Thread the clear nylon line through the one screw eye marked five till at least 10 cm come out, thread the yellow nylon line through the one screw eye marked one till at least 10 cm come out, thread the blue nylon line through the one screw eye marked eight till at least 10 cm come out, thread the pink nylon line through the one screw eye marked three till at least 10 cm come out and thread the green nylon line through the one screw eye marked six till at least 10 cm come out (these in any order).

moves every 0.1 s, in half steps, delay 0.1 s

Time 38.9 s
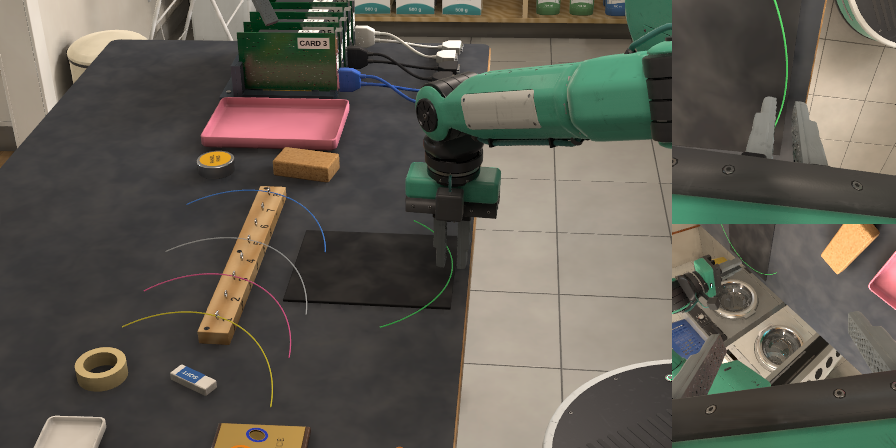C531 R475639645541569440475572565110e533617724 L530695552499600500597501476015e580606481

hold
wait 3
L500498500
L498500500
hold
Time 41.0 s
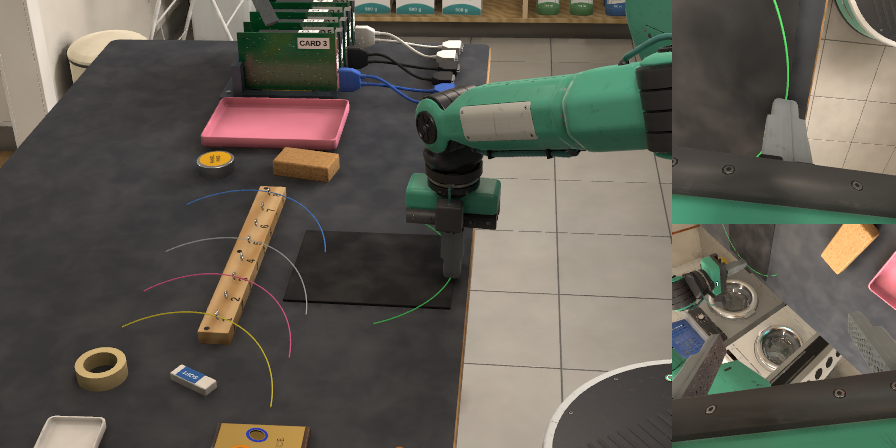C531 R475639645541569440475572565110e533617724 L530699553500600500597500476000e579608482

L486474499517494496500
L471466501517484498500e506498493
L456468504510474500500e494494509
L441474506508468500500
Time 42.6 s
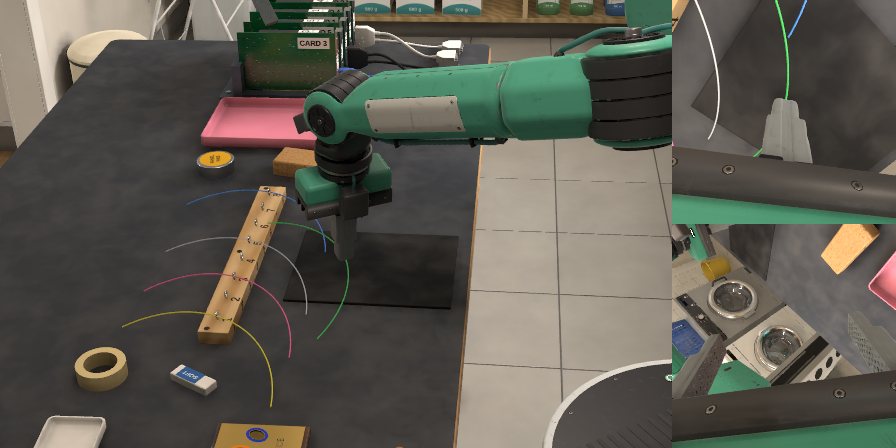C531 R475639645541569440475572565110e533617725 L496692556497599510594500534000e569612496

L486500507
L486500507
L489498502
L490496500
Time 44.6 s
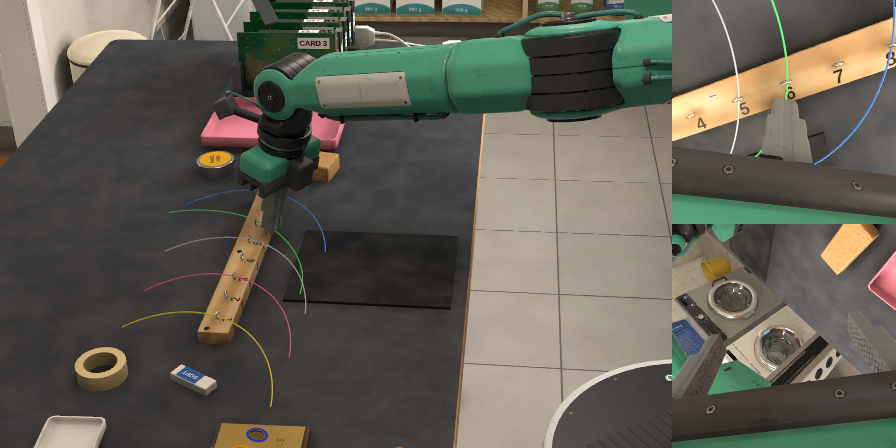C531 R475639645541569440475572565110e533617725 L471694580481598509562505578000e559619527

hold
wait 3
L504498499500498500522
hold
hold
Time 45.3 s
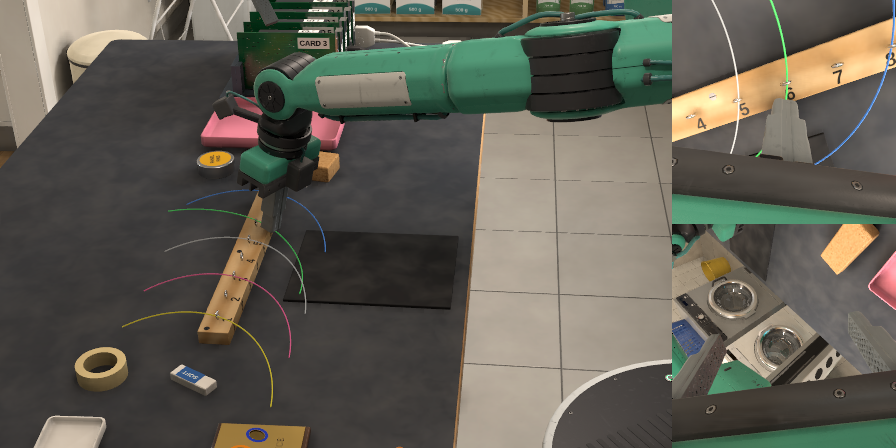C531 R475639645541569440475572565110e533617725 L471694580481598508562505578005e559619528

hold
hold
hold
L504478499500500500518
L507454498
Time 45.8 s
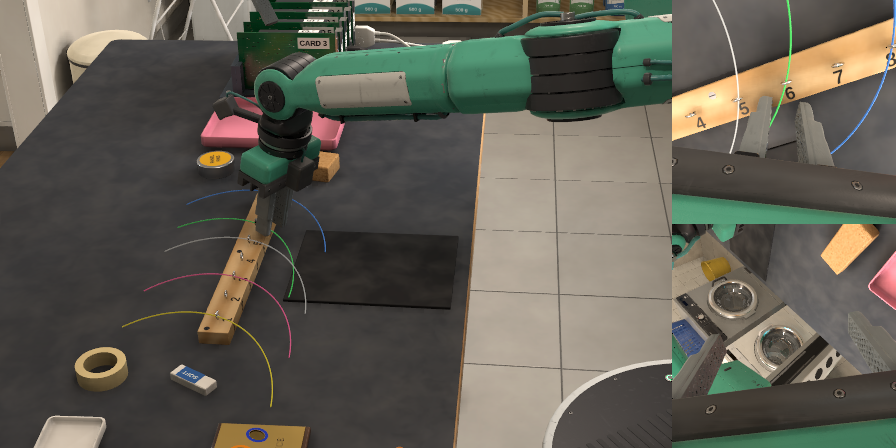C531 R475639645541569440475572565110e533617725 L471694580481598508562505578022e559619527

L511430496e504454491
L519414496
L526406496
L530406495
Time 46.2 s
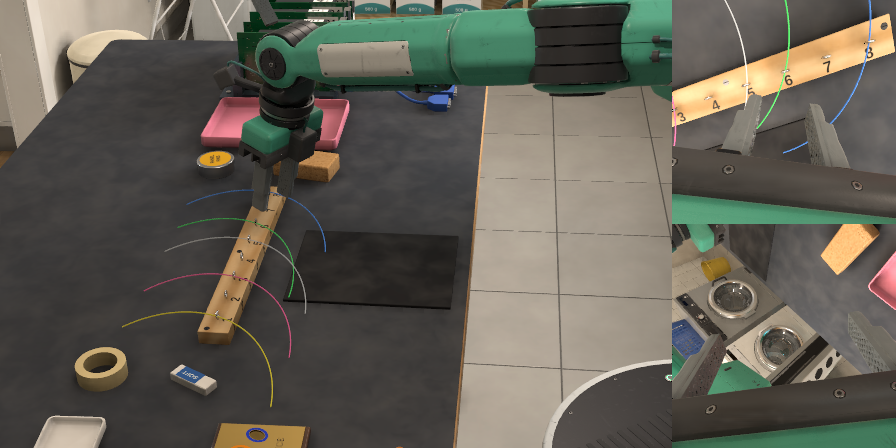C531 R475639645541568440475572565110e533617725 L473681579481598508562506578040e560610524

L532408493
L534412494
L530432493
L524452495
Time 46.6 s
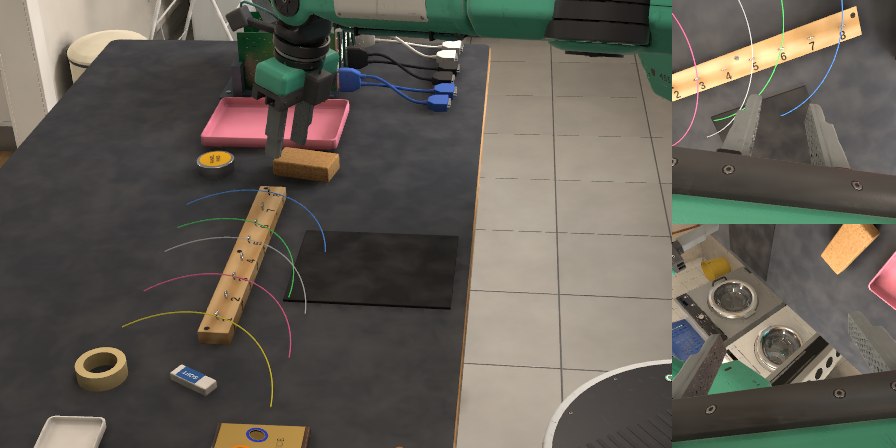C531 R475639645541568440475572565110e533617725 L479662578481598508562506578040e564596517

L513476497
hold
hold
hold
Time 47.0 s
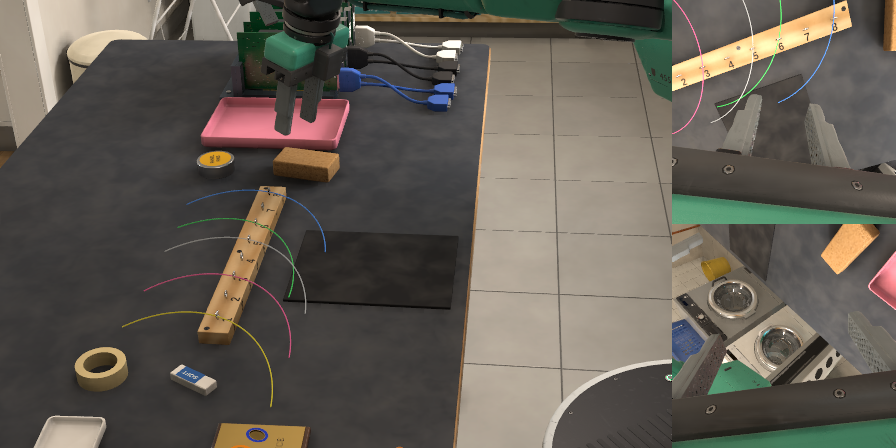C531 R475639645541568440475572565110e533617724 L482656577481598508562505578040e566593515

hold
hold
hold
L504496499
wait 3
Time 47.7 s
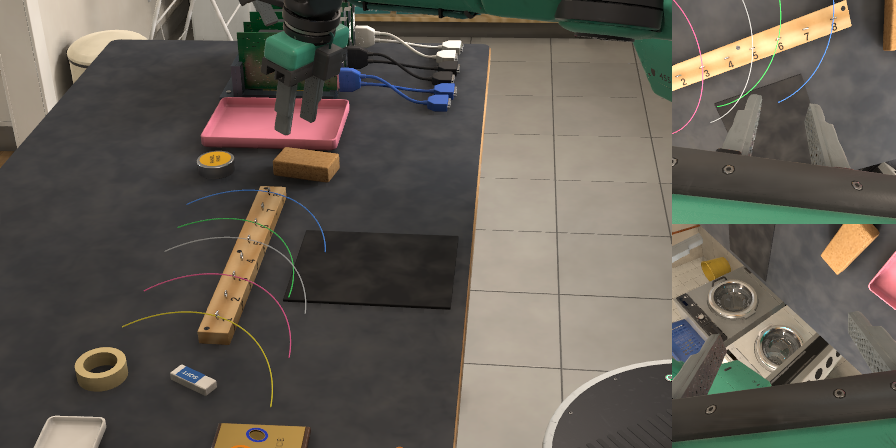C531 R475639645541569440475572565110e533617724 L482656577481598508562505578040e566592515

hold
hold
hold
hold
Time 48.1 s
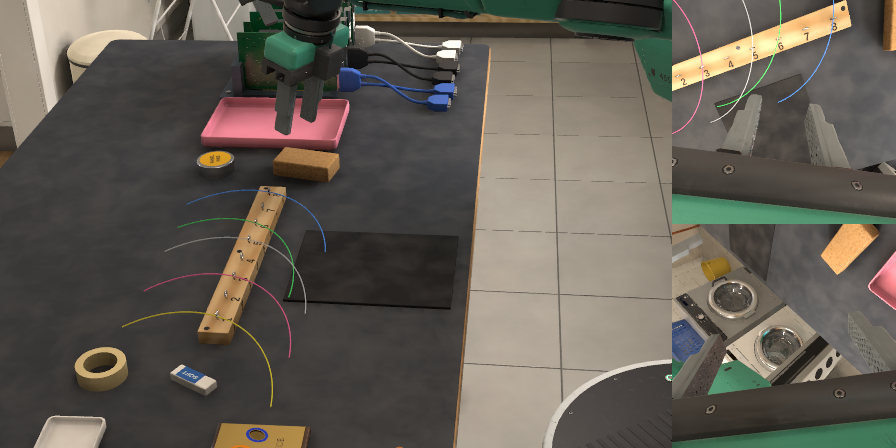C531 R475639645541569440475572565110e533617724 L482656577481598508562505578040e566592515

hold
hold
hold
hold
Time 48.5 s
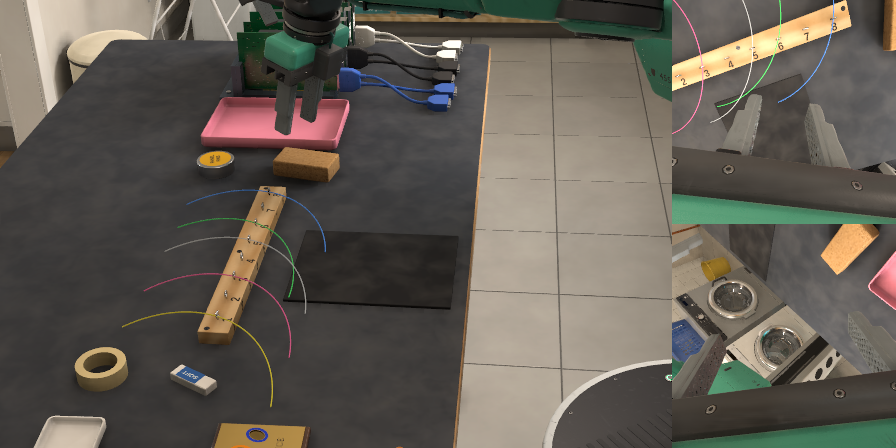C531 R475639645541569440475572565110e533617725 L482656577481598508562505578040e566592515

done
